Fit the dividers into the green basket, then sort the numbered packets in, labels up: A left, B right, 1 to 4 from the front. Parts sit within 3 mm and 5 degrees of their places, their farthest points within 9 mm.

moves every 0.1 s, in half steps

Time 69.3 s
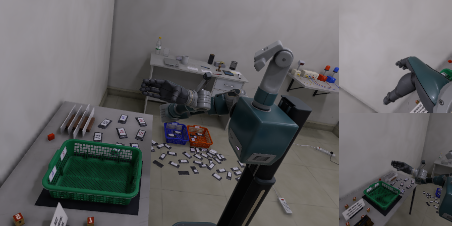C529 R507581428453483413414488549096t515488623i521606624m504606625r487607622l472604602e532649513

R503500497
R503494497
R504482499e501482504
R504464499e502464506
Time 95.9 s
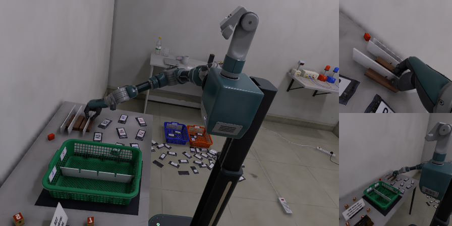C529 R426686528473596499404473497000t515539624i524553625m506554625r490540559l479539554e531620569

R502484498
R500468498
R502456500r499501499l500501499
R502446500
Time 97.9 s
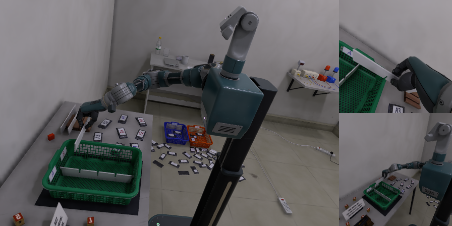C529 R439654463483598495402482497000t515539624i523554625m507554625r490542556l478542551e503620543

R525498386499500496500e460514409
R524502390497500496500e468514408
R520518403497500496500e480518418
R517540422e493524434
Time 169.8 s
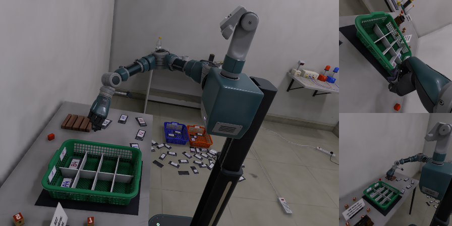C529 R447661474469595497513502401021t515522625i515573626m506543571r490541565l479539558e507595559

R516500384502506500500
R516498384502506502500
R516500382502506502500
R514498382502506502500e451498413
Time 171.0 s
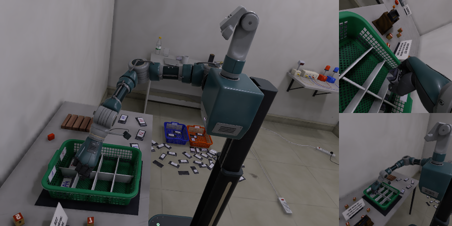C529 R454673413470595505503506400021t515522625i515573626m506543571r490541565l479539558e485600510

R504570497e507542485
R504556499
R504544499
R502536500
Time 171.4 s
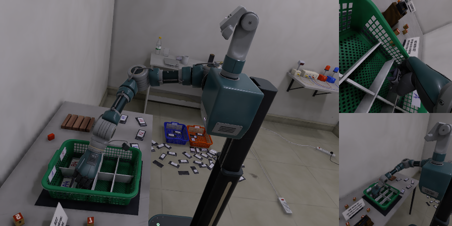C529 R454685413469595505503506400021t515522625i515573626m506543571r490541565l479539558e487608508

R502532500
R502520500
hold
hold
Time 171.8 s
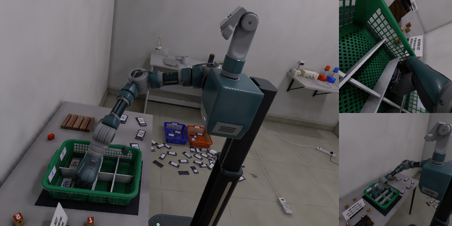C529 R454690413469595505503506400021t515522625i515573626m506543571r490541565l479539558e488610507

hold
Rt500501500i500499500
Rt499500500i500499500m500500501
Rt500499500i500501500m500501500
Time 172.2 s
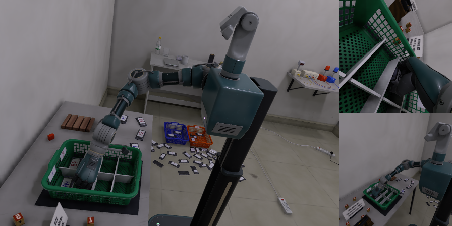C529 R454690413469595505503506400022t515521625i515574626m506543572r490541565l479539558e488610507

Rt500499500i500502500m500501500
Rt500498500i500502500m500499500
Rt500498500i500502500m500499500
Rt500492499i500507499m500500501
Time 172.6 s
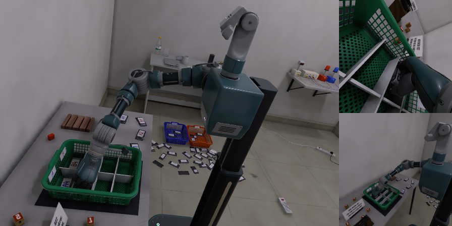C529 R454690413469595505503506400028t515518625i515578626m506543571r490541565l479539558e488610507

Rt500486499i500513499m500501502r500500501l500500501
Rt500479498i500518498
Rt500481498i500517498m500500502
Rt500486499i501511499
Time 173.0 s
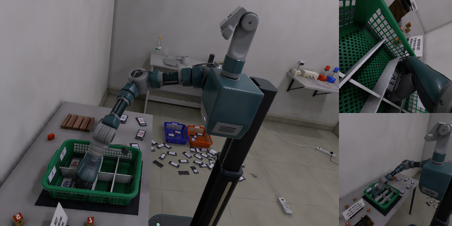C529 R453690413469595505503506400055t515499624i515594625m506543574r490541566l479539559e488610507

Rt500494499
Rt500495499i501506499
Rt500496499
Rt500496499
Rt500497499
Ri500505499
Rt500498499
hold
R504500499i500504499
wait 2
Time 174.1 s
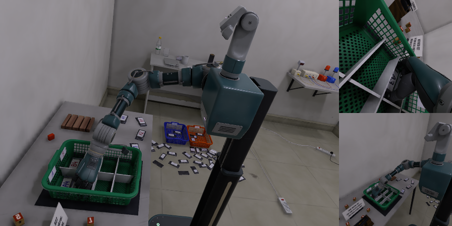C529 R454689413469595505503506400055t515500624i515595625m506543574r490541566l479539559e488610507

R504476497t500497500
R504448497t500498500i500503499
R502416498t500499500
R505404503t500502500i500500501e490444522
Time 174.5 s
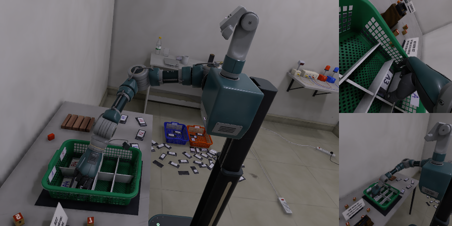C529 R454680413469595505503506400058t515498624i515598624m506543574r490541566l479539559e486606509

R514402524500498500500t500502501i500496501e493438540
R529414548500496500500e501444565
R543446576498492498500e513464587
R554476592498490498500t500501500i500499500e526482603
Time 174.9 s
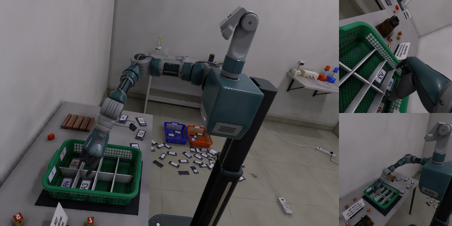C529 R459663421469595503506505400054t515500625i515594625m506543574r490541566l479539559e487595522

R560496601498488498500e534488606
R562500601498488498500
R562500599498488498500
R562500599498488498500
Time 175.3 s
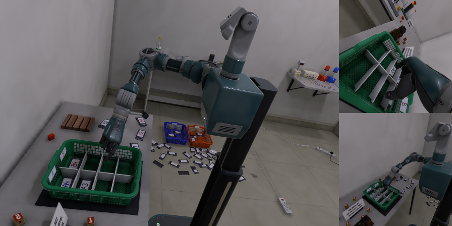C529 R471663442469595498514503401053t515500624i515594625m506543574r490541566l479539559e495593544

R560500599498488498500
R560502601500490498500
R560502599500490498500
R559506597498488498500
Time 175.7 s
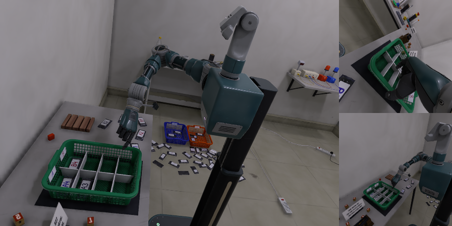C529 R483663463469595494522501402053t515500624i515594625m506543574r490541566l479539559e511591563

R557522594498490498500
R553542586500492498500
R542564568500494498500e563510538
R531576549500496498500
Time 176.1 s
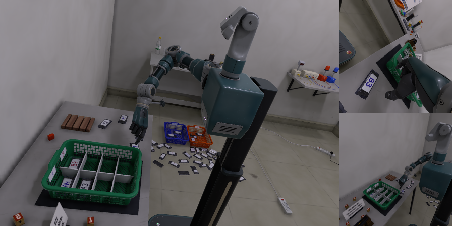C529 R492668480470595491527500404053t515500624i515594625m506543574r490541566l479539559e528592576

R520570531
R515552518
R509526507
hold
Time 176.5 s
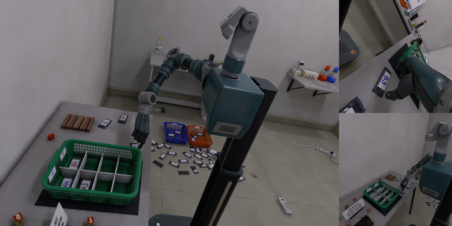C529 R496682486471595491528499404053t515500624i515594625m506543574r490541566l479539559e531595577

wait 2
R502500498
Rt500497500i500503500
R502510500t500491500i500508500
R500520502t500488498i500511498
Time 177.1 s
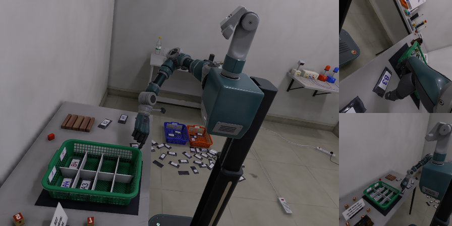C529 R495682487470595491528500404059t515496625i515598625m506543574r490541566l479539559e531595577

R500526502
R500524502
R502524500
R504522497
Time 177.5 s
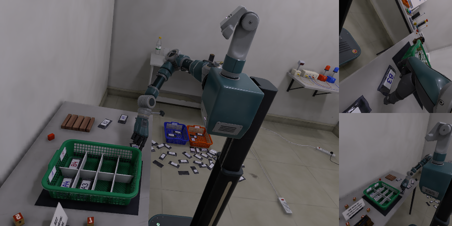C529 R495688487471595491528500404071t515488623i515605623m506543574r490541566l479539559e529598576

R504522497500500500500
R504520499
R502512498
hold
